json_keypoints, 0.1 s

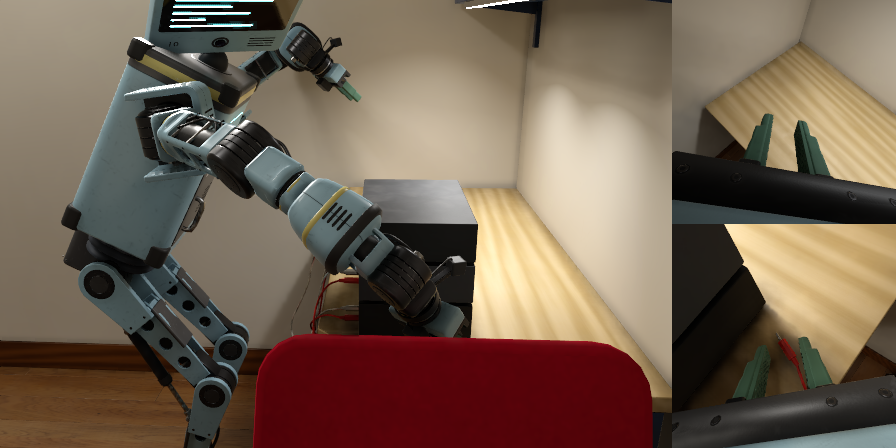R 601 -567 40, 45 44 -78, 70 -72 1, 35. L 450 307 348, 64 38 -66, 50 -86 -1, 26. Base. Camera 434 -1462 551, -2 95 -32, 100 2 -1
{"right": {"points": [546.3, -618.8, 132.9, 581.6, -547.0, 39.4, 619.8, -586.2, 39.7]}, "left": {"points": [372.6, 261.8, 427.6, 461.6, 287.2, 347.8, 438.3, 327.2, 348.0]}, "base": [0.0, 0.0, 0.000]}

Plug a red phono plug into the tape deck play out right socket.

{"right": {"points": [549.5, -620.0, 129.2, 584.7, -548.2, 35.7, 623.0, -587.4, 36.0]}, "base": [-0.1, 0.0, 0.000]}
